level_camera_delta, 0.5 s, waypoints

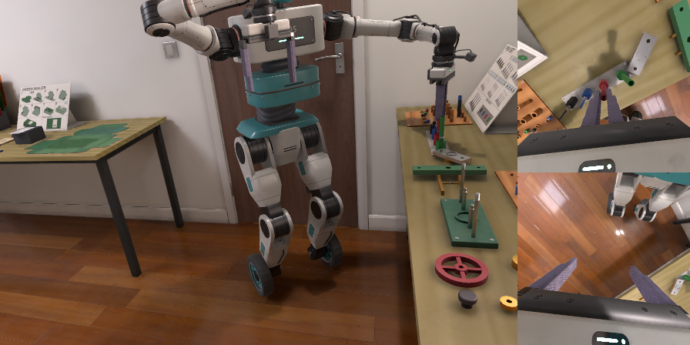R 15 188 1109, 0 100 0, 91 0 42, 128. L 592 404 1298, 0 100 0, -63 0 -78, 14. Base. Camera 1264, -5 39 92, 99 13 0

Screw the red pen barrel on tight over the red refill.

R500500500 L500500500500556500497 B500500500
